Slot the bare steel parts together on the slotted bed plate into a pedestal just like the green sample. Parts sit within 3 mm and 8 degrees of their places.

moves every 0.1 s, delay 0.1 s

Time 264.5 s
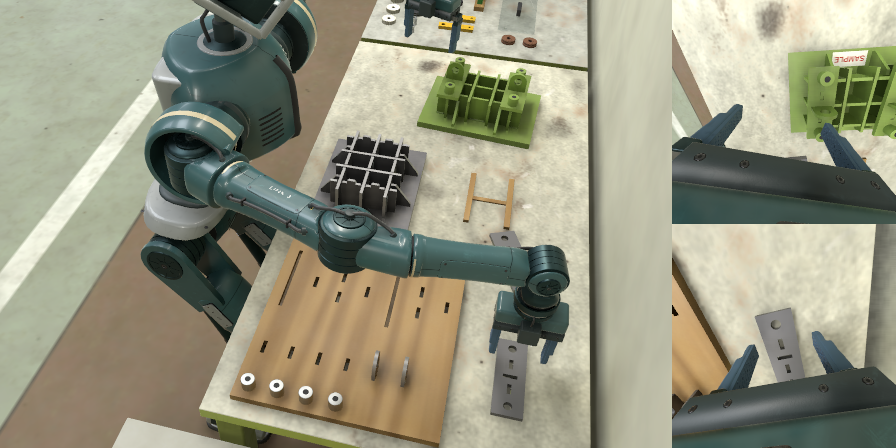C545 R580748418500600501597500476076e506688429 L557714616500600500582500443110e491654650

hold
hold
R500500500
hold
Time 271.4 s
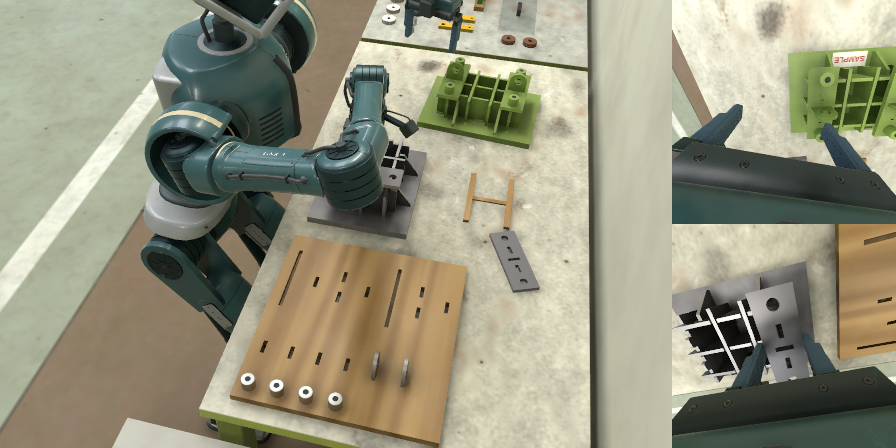C545 R516728512500600501478501402052e506663437 L557714616500600500582500443110e491654650

R500500500
hold
R500499500
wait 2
R500500499
R500502499
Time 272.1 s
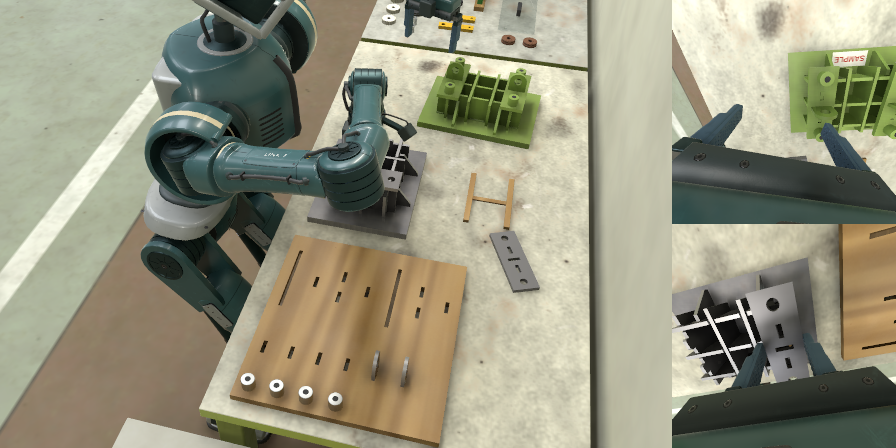C545 R515730513501600502477502403052e507664438 L557714616500600500582500443110e491654650

R500504499499500501500
R500504498
R500504498
R500504499500501500500
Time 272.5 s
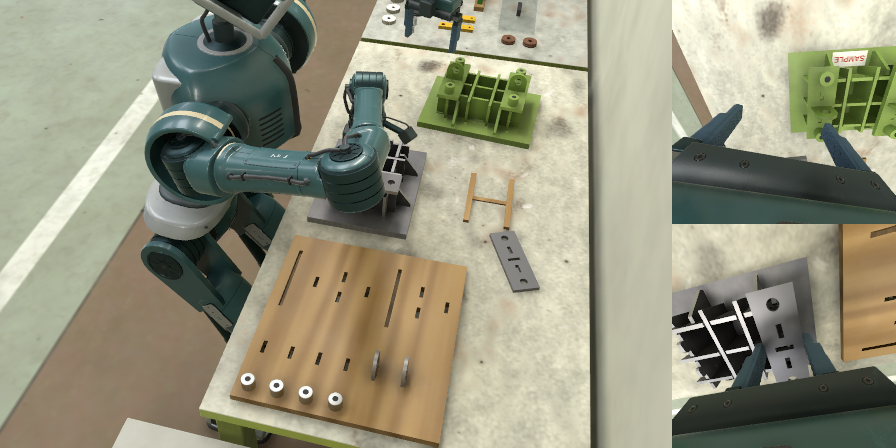C545 R515732512500600501477501403052e507665438 L557714616500600500582500443110e491654650

R500504500
R500502501
R500502502
R500503504
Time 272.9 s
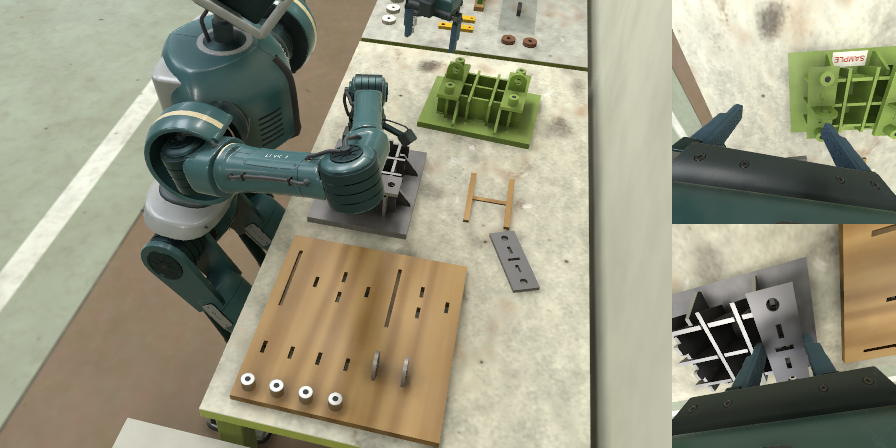C545 R515733512500600501476501403052e507665438 L557714616500600500582500443110e491654650

hold
R500504501
R500502498
R499502498
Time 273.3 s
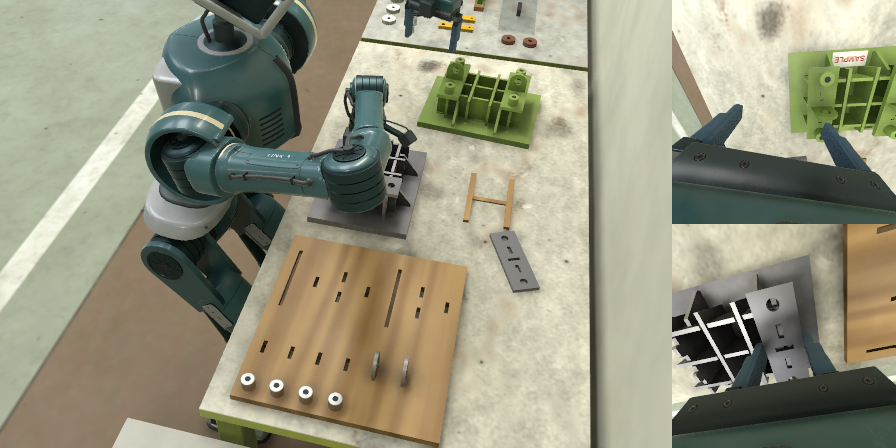C545 R516734513500600501476500403052e508666439 L557714616500600500582500443110e491654650

R500502499
R500502500
hold
hold
R500499500
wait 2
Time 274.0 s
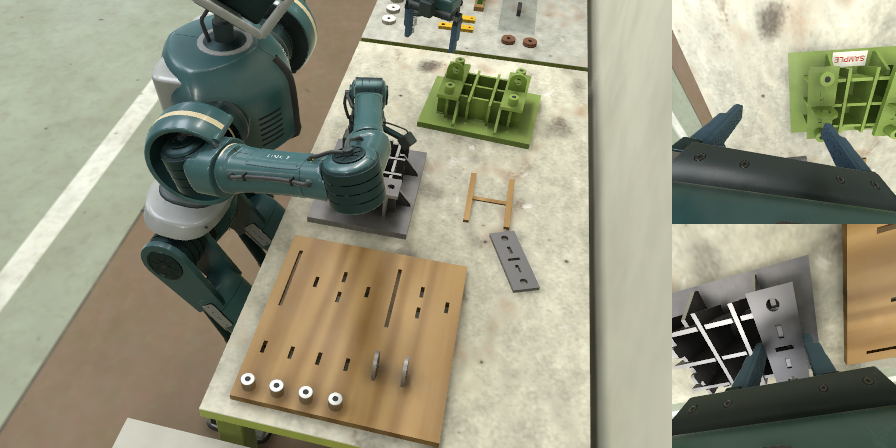C545 R516735512500600501476501403052e508666438 L557714616500600500582500443110e491654650

hold
R500500500500500500510
hold
hold
hold
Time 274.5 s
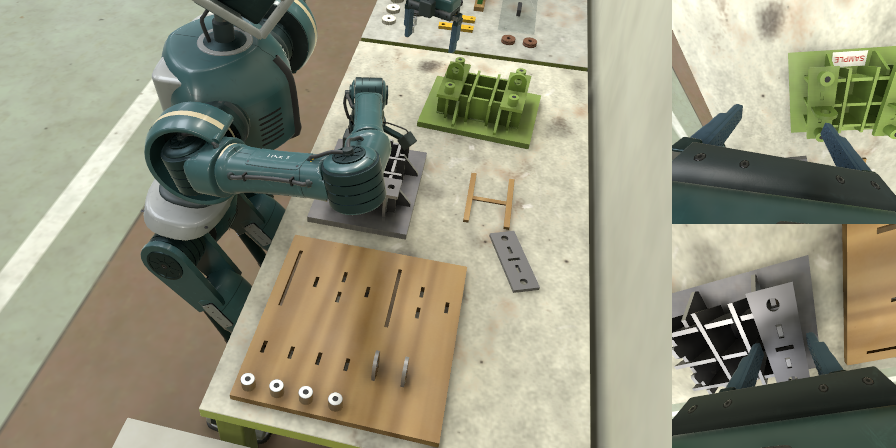C545 R516735512500600501476501403062e508666438 L557714616500600500582500443110e491654650

R500497500500500500506
R500485500
R505476497500502500508
R518478490500509500500
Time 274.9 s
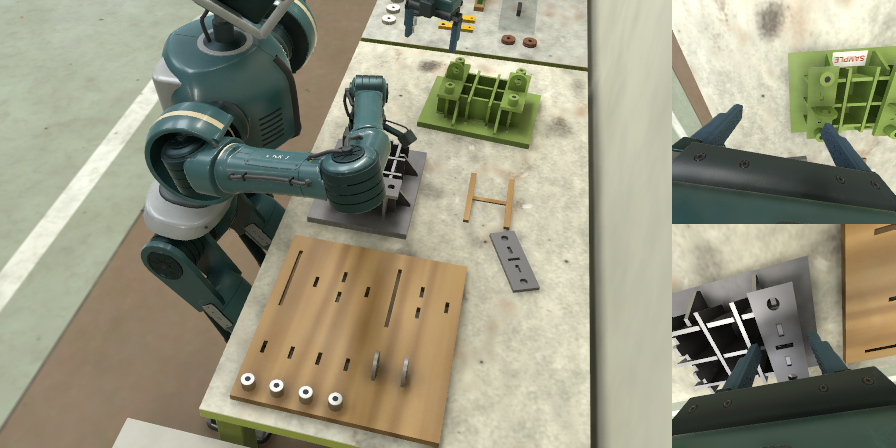C545 R516732512500600501476501403068e507665438 L557714616500600500582500443110e491654650

R531486484500515500500
R538494482500517500500
R538499481499517500500
R538502481499518500500
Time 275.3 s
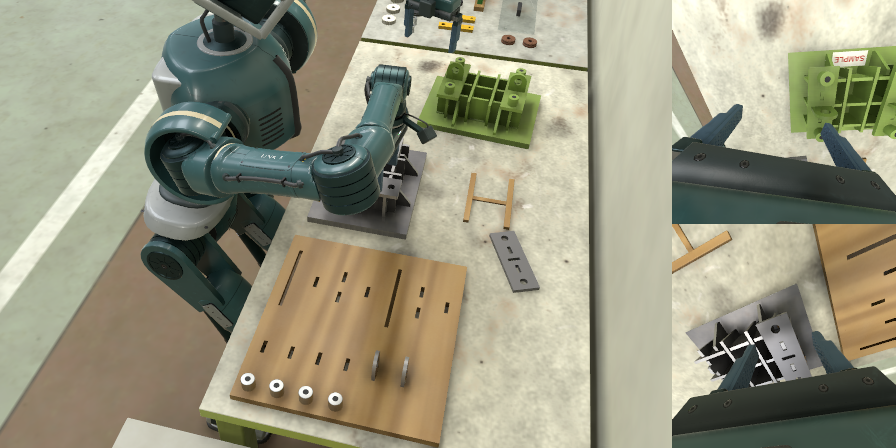C545 R527726507500600501458501409076e505663434 L557714616500600500582500443110e491654650

R538504482500518500500
R538505482500518500500
R538505481500517500500
R537505481500517499500
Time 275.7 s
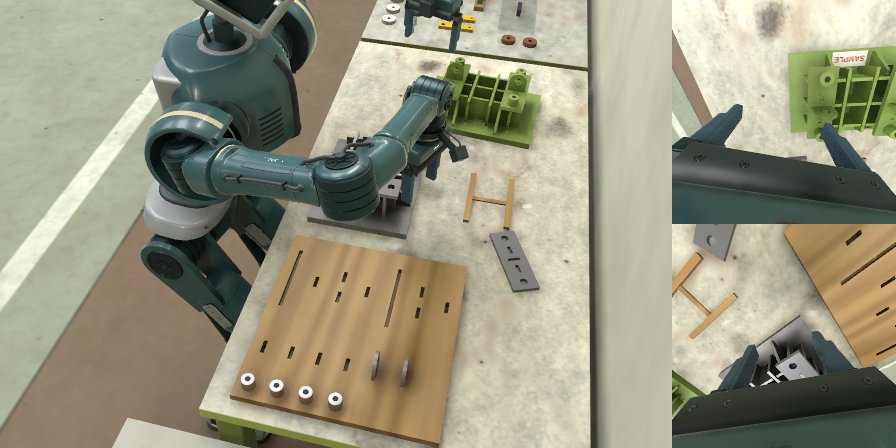C545 R542727500499600501438500421076e505666434 L557714616500600500582500443110e491654650

R537505482499518499500
R538505482499518499500
R538505482500517499500
R538506482500517499500
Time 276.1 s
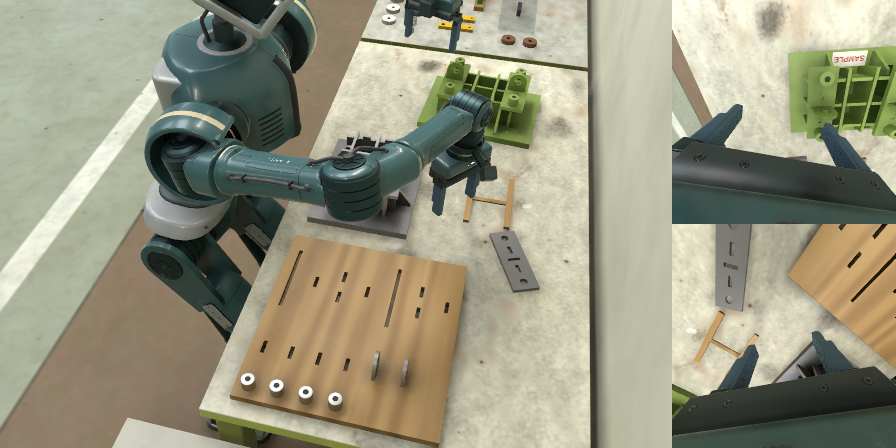C545 R560729491499600500418499443076e508669437 L557714616500600500582500443110e491654650

R538508482500518500500
R538512482500518500500
R537517482499517499500
R533523484499515499500
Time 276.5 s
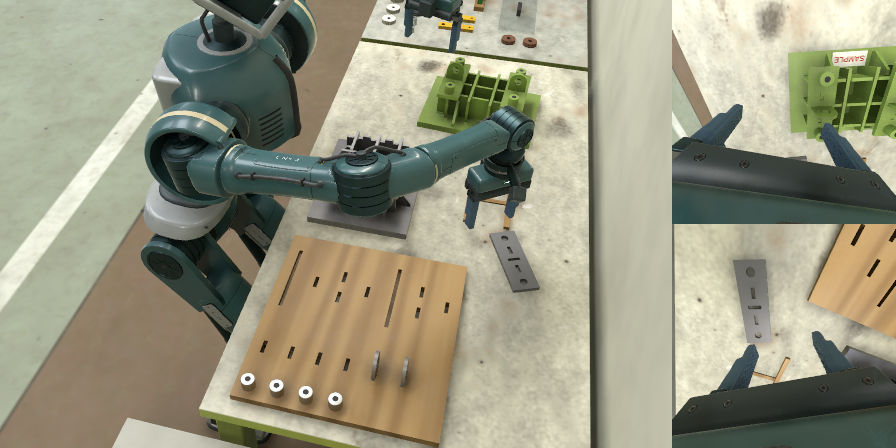C545 R577733483499600500406499467076e513674444 L557714616500600500582500443110e491654650

R526525488500511499500
R515524493500507499500
R507519497
R503511500
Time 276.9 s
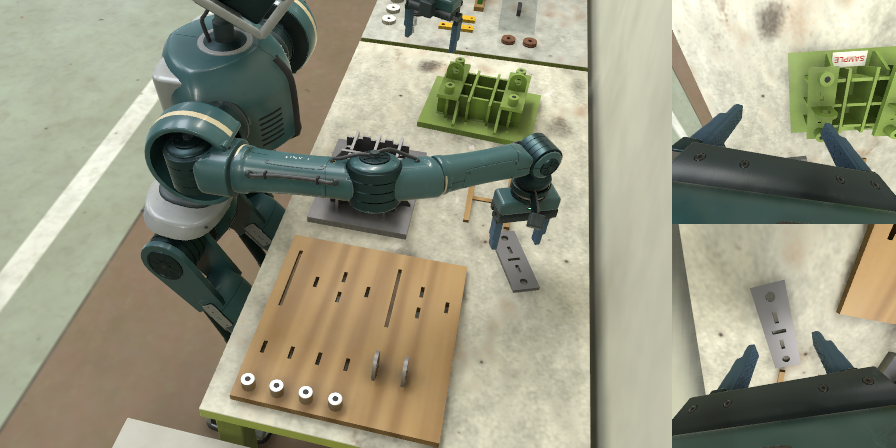C545 R588743477499600500401499484076e517682454 L557714616500600500582500443110e491654650

R501504500
R500502500
hold
hold
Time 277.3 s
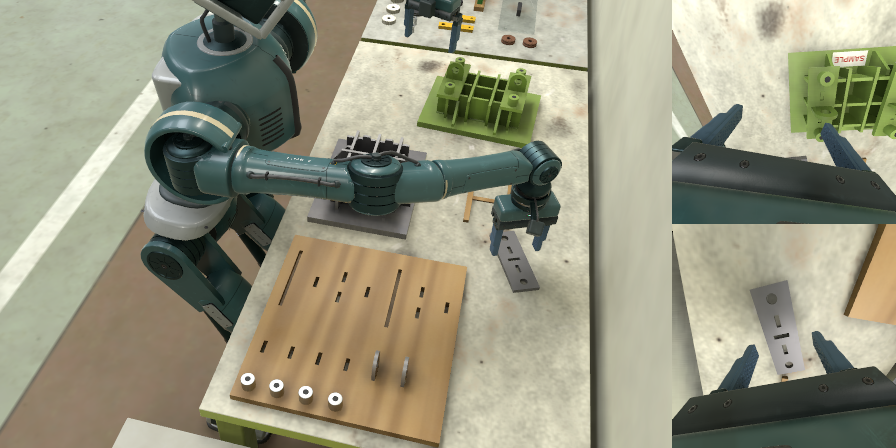C545 R588746477500600500401500485076e517684455 L557714616500600500582500443110e491654650

hold
hold
R502508499500501500500
R504516498
R503518498
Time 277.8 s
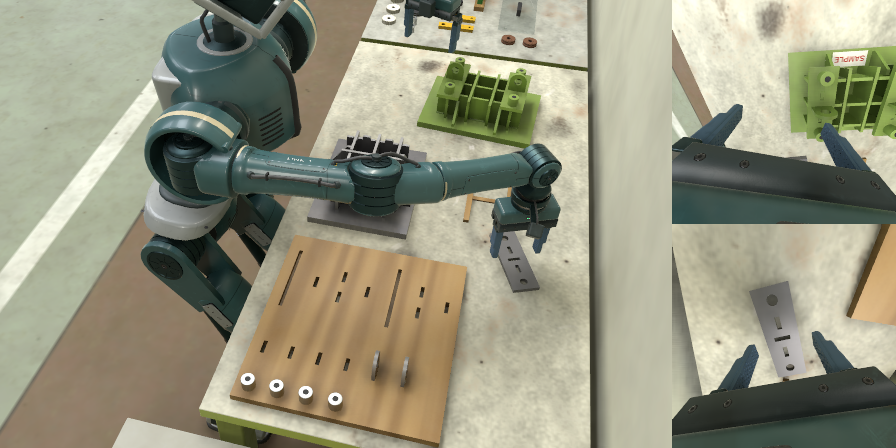C545 R589747477500600500401500485076e517684455 L557714616500600500582500443110e491654650

R501514499
R500508500
hold
hold
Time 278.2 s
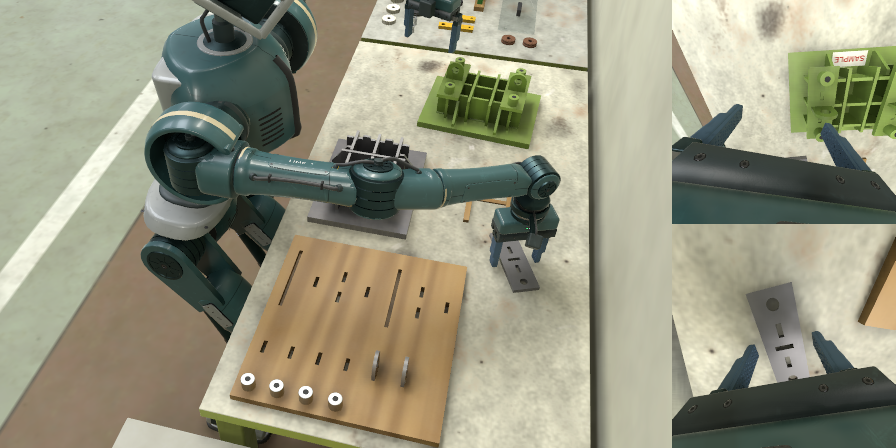C545 R589753476500600500401500485076e517688457 L557714616500600500582500443110e491654650

R500500500500500500460
R500500500500500500460
R500500500500500500460
R500500500500500500460
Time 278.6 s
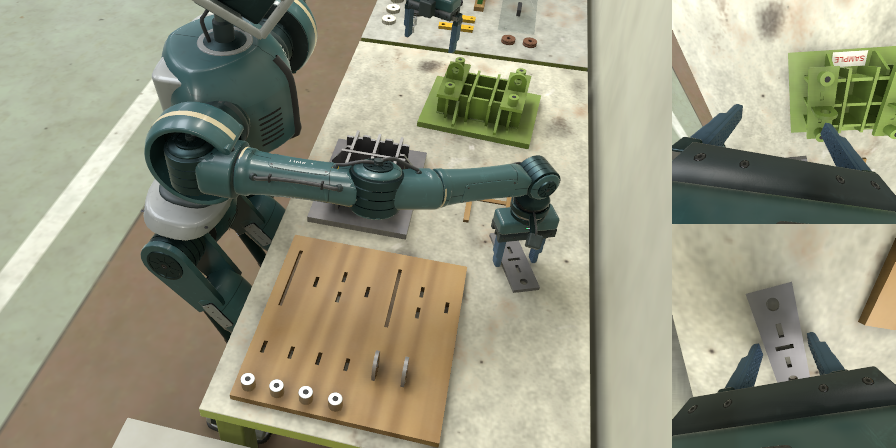C545 R589754476500600500401500485059e518688457 L557714616500600500582500443110e491654650

R500500500500500500460
R500500500500500500490
R500500500500500500490
R500500500500500500490
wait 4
R500492500
R500481500
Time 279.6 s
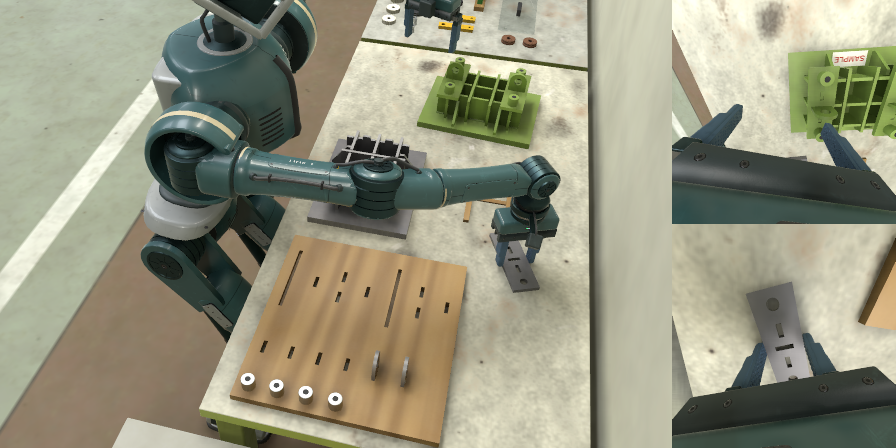C545 R589754477500600500401500485052e518688457 L557714616500600500582500443110e491654650

R501465500
R499453502
R493450508500496500500
R485454517500492500500
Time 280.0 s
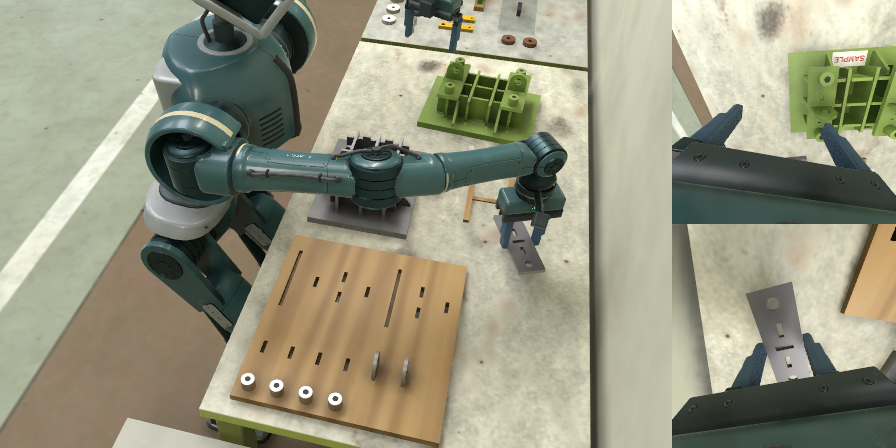C545 R589738477500600500401500485052e517681456 L557714616500600500582500443110e491654650

R476464527500488500500
R470475534501485500500e491476486
R467485538501482500500
R466491539500482500500
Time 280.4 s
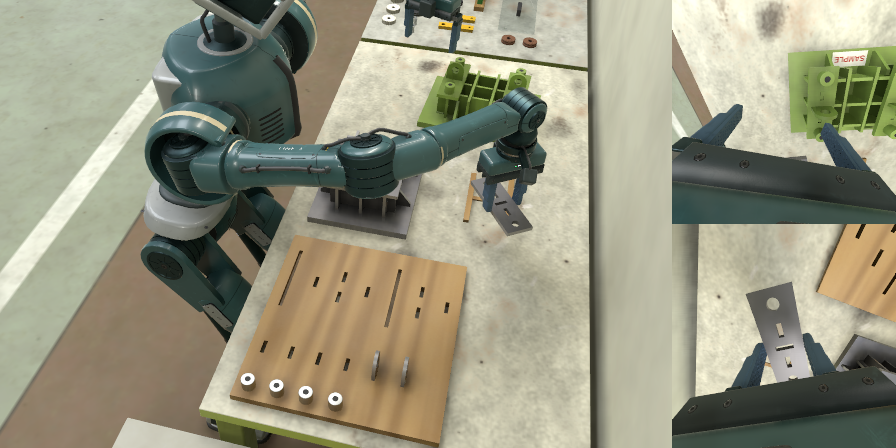C545 R578725489501600500406500465052e514670451 L557714616500600500582500443110e491654650

R465496539500482501500
R465499540501482501500
R465500540501481500500
R465499540500481500500
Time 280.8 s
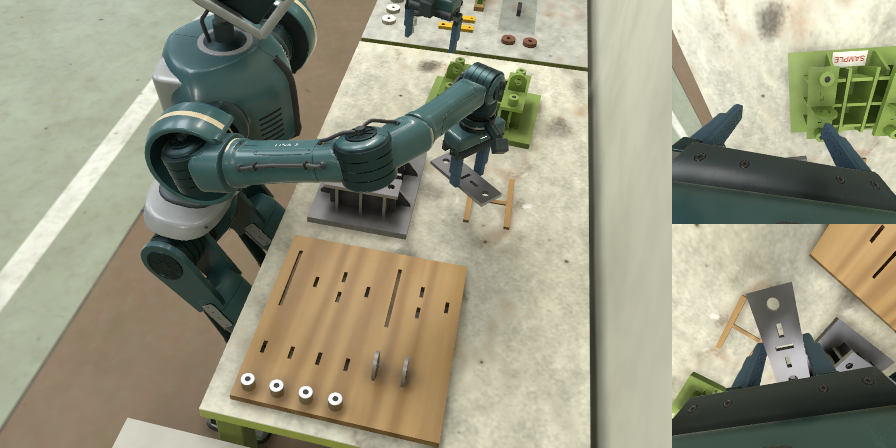C545 R563724506500600500419500441052e513666450 L557714616500600500582500443110e491654650

R465499540500482501500
R465499540500482501500
R466499539500482500500
R465500539501482500500
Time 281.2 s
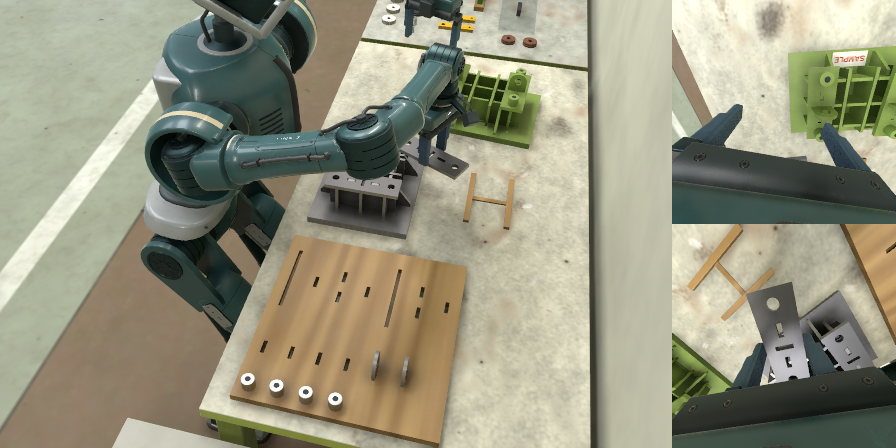C545 R548724523500600500439500421052e514664455 L557714616500600500582500443110e491654650

R465501540501482500500
R466502539500482500500
R468504537500483500500
R471506533500485500500
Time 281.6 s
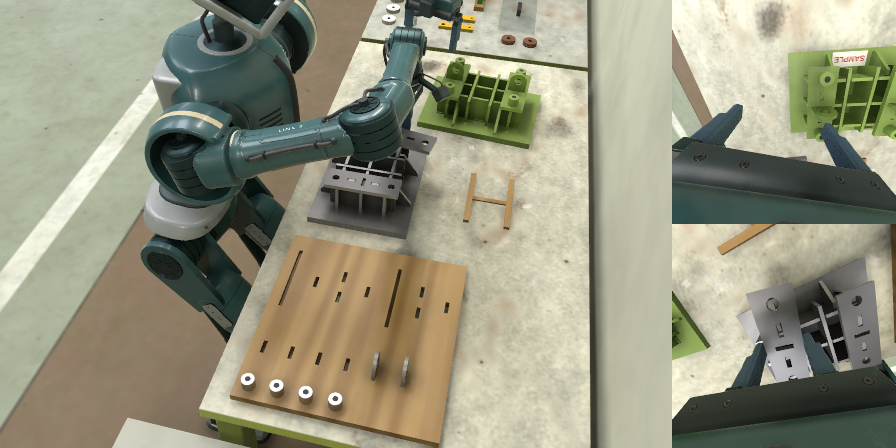C545 R533725540500600500462500407052e515664465 L557714616500600500582500443110e491654650

R479510523500489501500
R488511513501493501500
R496508505
R499504501
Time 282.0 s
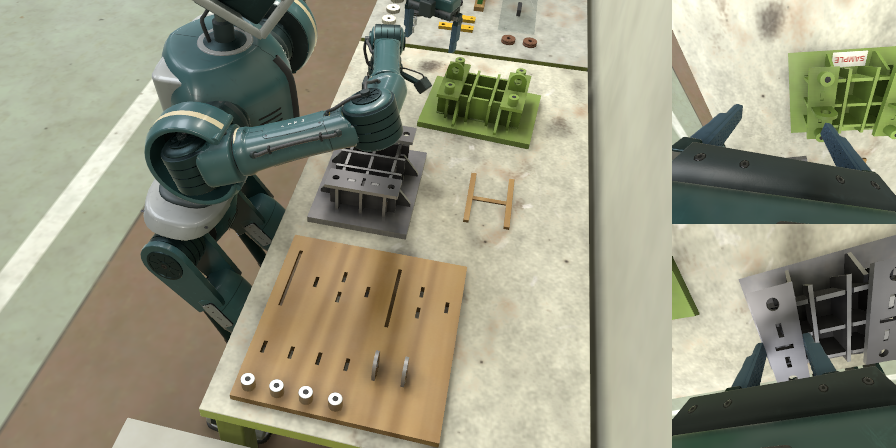C545 R525729549500600501476501403052e516666474 L557714616500600500582500443110e491654650

hold
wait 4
R500500500
R499502500499500499500
R498504501
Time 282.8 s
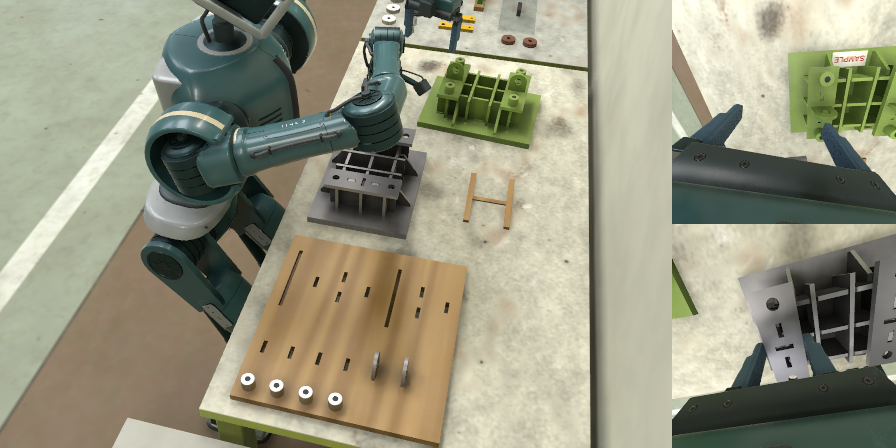C545 R525730549500600501476501403052e516666474 L557714616500600500582500443110e491654650

R498504501
R499504500
R500503500
R500501499
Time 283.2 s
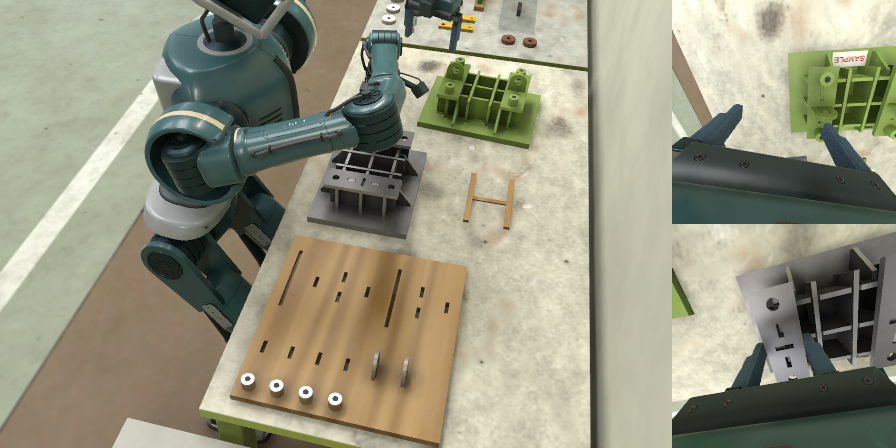C545 R524733549500600500476500403052e516667475 L557714616500600500582500443110e491654650

R499501497
R499501496
R500502497
R500501500
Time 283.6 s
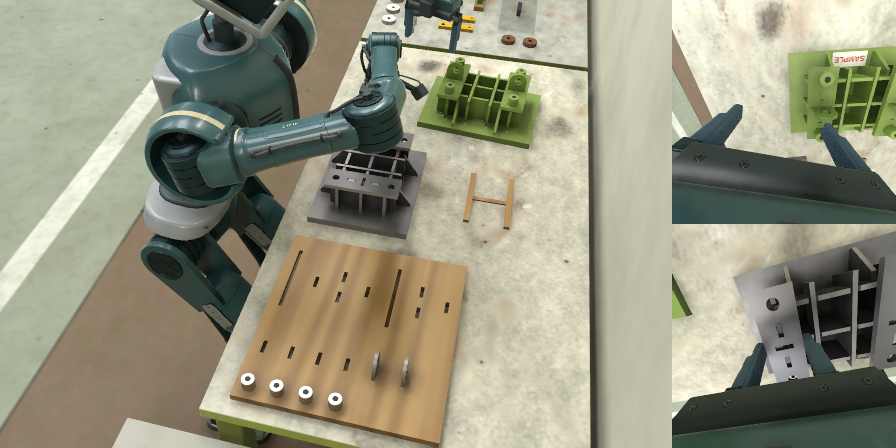C545 R524733549500600501476501403052e516667474 L557714616500600500582500443110e491654650

R500502502
R500502502
R500502501
R500501500
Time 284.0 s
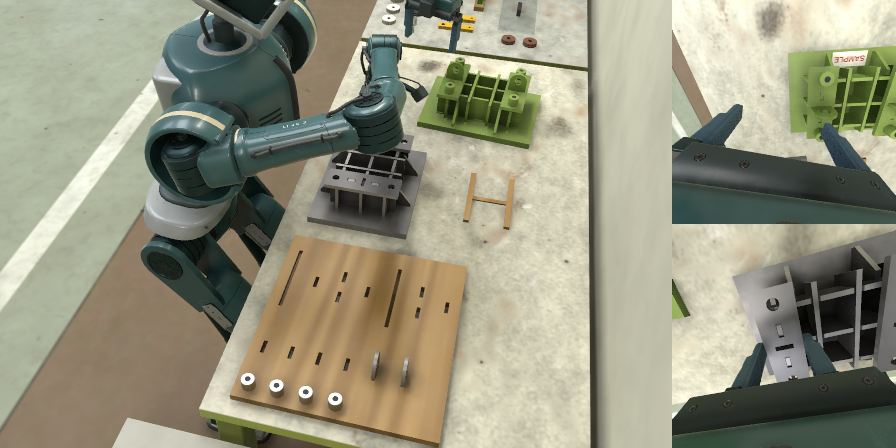C545 R524734549500600500476500403052e517668475 L557714616500600500582500443110e491654650

hold
hold
R500499500
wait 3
R500500500500500500510
hold
hold
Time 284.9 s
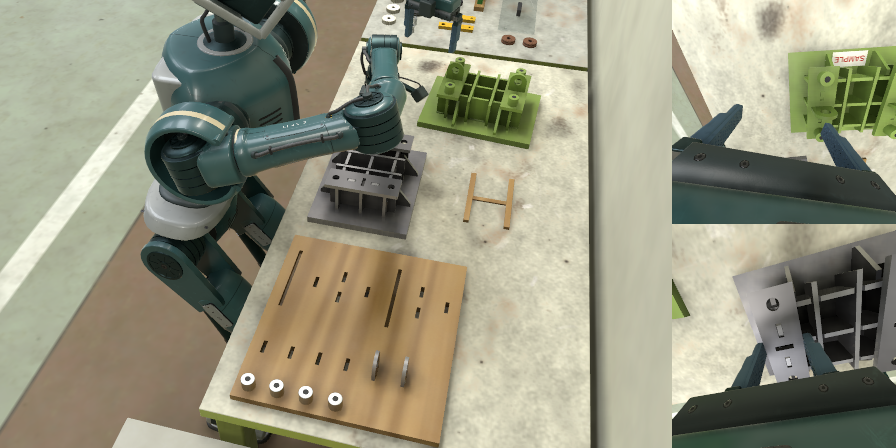C545 R524735549500600500476500403052e517668475 L557714616500600500582500443110e491654650

hold
R500499500500500500506
R500487499
R500474495500500500473
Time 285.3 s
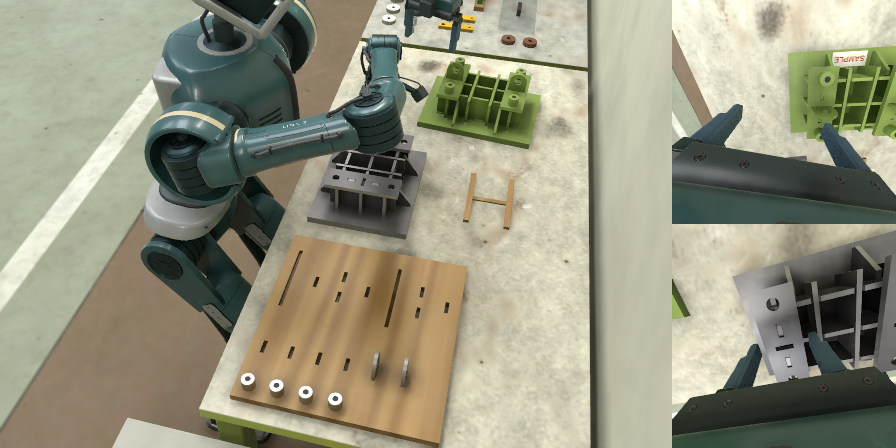C545 R524735549500600500476500403066e517668475 L557714616500600500582500443110e491654650

R498475477
R496483458
R495492447
R493498445
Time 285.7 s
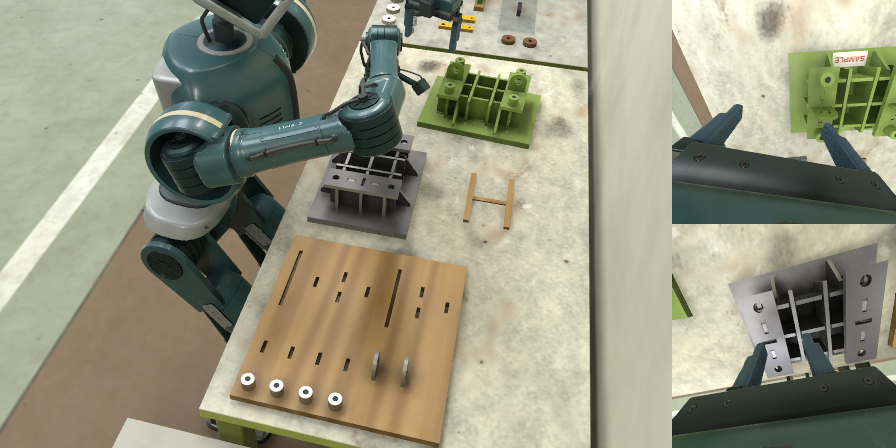C545 R524726542501600500476500403050e515663465 L557714616500600500582500443110e491654650

R491502445
R491504445
R490505445
R488505445
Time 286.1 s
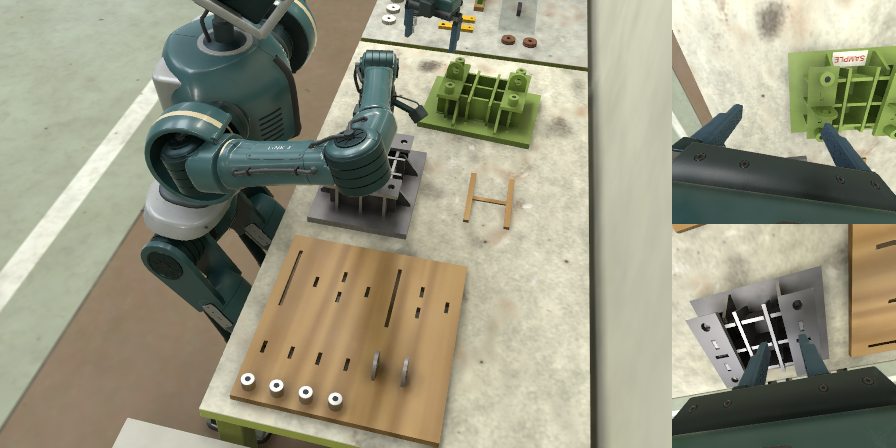C545 R520725516501600501476501403041e508663441 L557714616500600500582500443110e491654650

R486505446
R485505446
R484505447
R483505447
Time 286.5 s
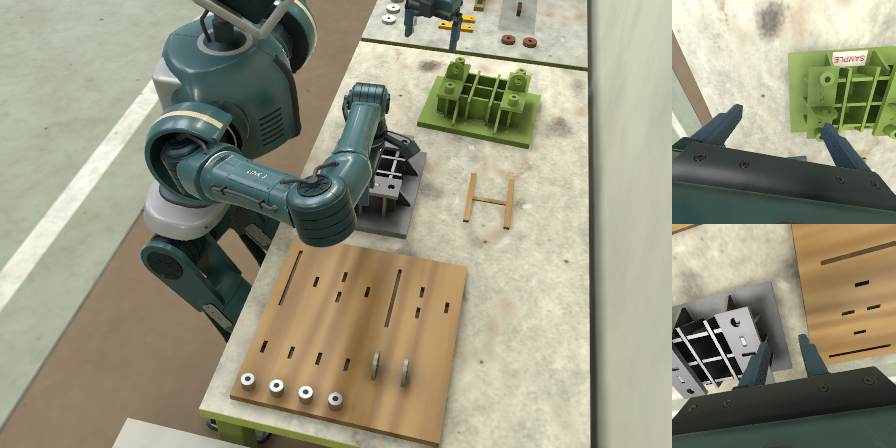C545 R515727492501600501476501403041e494667419 L557714616500600500582500443110e491654650

R481505448e448512462
R479505448e442512466
R478505449e438515471
R477505450e436517478
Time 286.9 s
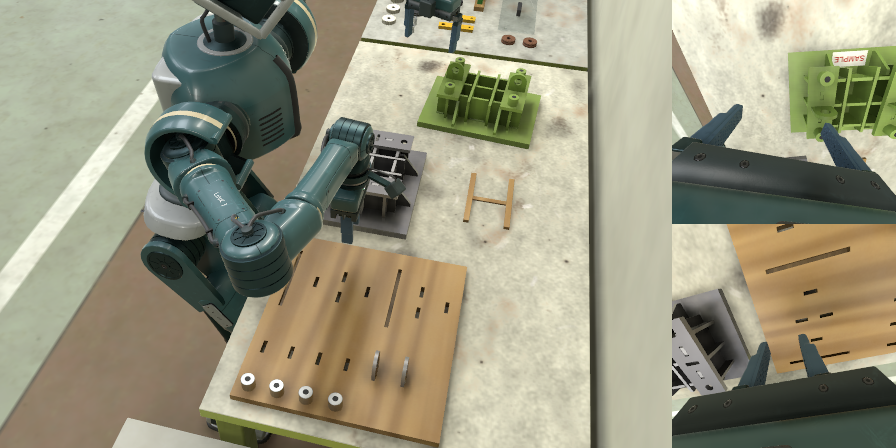C545 R507729469501600501476501403041e471672402 L557714616500600500582500443110e491654650

R476505450
R475504451500500501500
R473505452
R472505452
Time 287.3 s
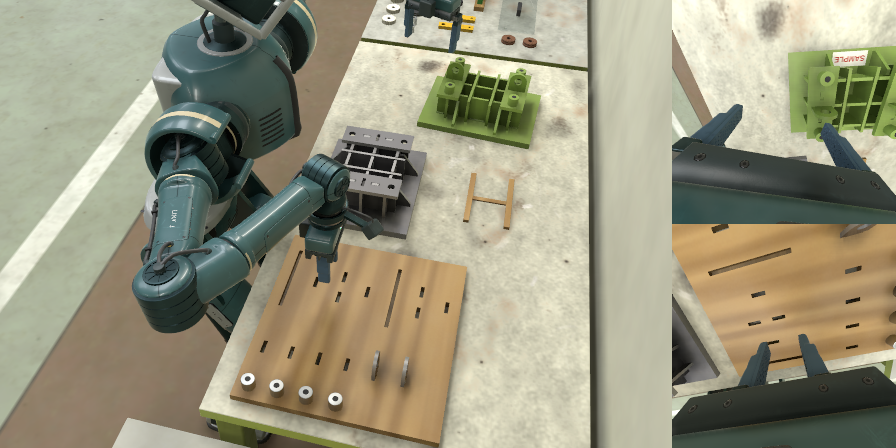C545 R496731448501600501476501403041e442681395 L557714616500600500582500443110e491655650

R470505453
R469505453
R468505454
R467506455e453519524
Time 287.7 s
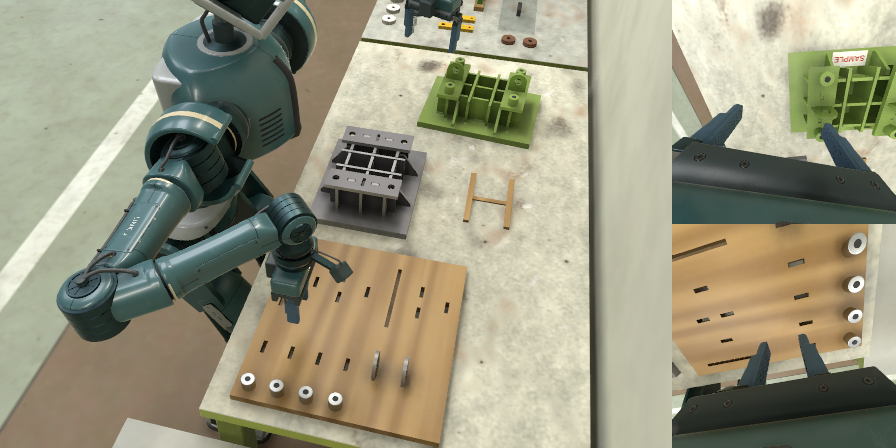C545 R484733427501600501476501403041e414691400 L557714616500600500582500443110e491655650

R467509459e459514525
R469511464e465505524
R477512472e475499518
R485512482
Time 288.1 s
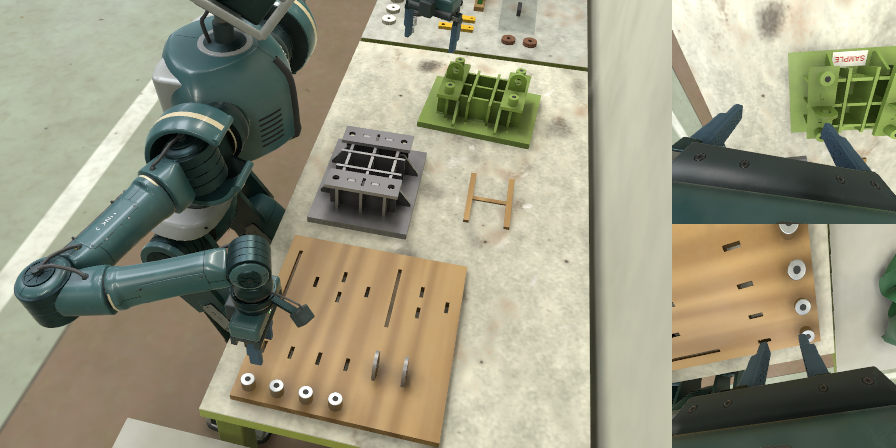C545 R471736412500600501476501403041e395696410 L557714616500600500582500443110e491654650

R493509492
R498505497
hold
hold
